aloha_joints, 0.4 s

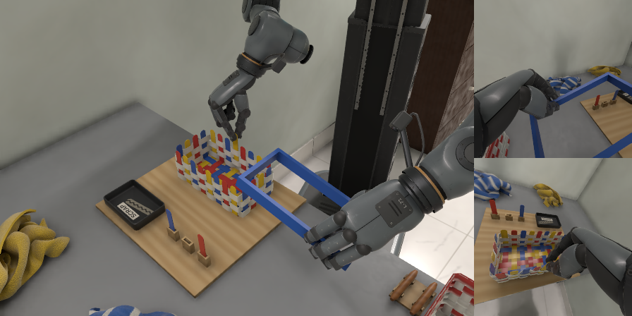R joints 0 21 -33 113 -15 -89 92, 498 -189 115, 13 18 -97, 61 -79 -7, 0, tips 16 38 123, 24 49 124, 6 45 63, -14 42 57. L joints 73 41 -109 58 37 18 99, 745 88 180, 2 -59 -81, -95 25 -21, 1, tips 17 -42 123, 25 -60 124, 6 -58 124, -13 -57 121. Torso joints 753. Camera 1142 182 657, -67 -38 -64, -46 89 -4
[1.271, 0.716, -1.901, 1.007, 0.645, 0.316, 1.727, 0.01, 0.017, -0.042, 0.123, 0.025, -0.060, 0.124, 0.006, -0.058, 0.124, -0.013, -0.057, 0.121, 0.002, 0.363, -0.574, 1.970, -0.269, -1.558, 1.598, 0.00, 0.016, 0.038, 0.123, 0.024, 0.049, 0.124, 0.006, 0.045, 0.063, -0.014, 0.042, 0.057, 0.753]

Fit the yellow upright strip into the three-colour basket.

[1.272, 0.716, -1.901, 1.008, 0.645, 0.316, 1.728, 0.00, 0.023, -0.077, 0.102, 0.023, -0.033, 0.111, 0.006, -0.046, 0.118, -0.014, -0.051, 0.119, -0.012, 0.384, -0.599, 1.953, -0.294, -1.513, 1.641, 0.00, 0.019, 0.048, 0.120, 0.023, 0.040, 0.120, 0.006, 0.045, 0.063, -0.013, 0.042, 0.058, 0.753]
